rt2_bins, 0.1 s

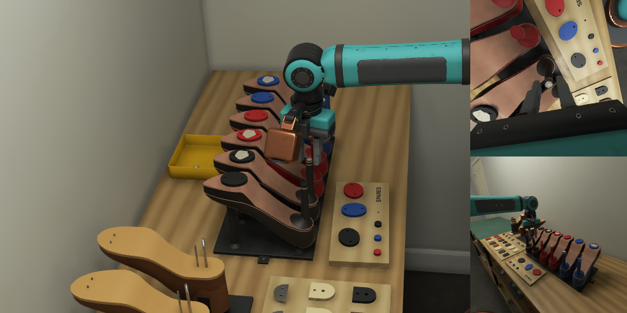R 613 67 200, 0 0 -100, -99 13 0, 29. Base. Camera 216 1468 1174, 32 -77 -55, -94 -33 -8

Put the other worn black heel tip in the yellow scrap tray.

0 128 128 128 128 128 128 255 128 128 128
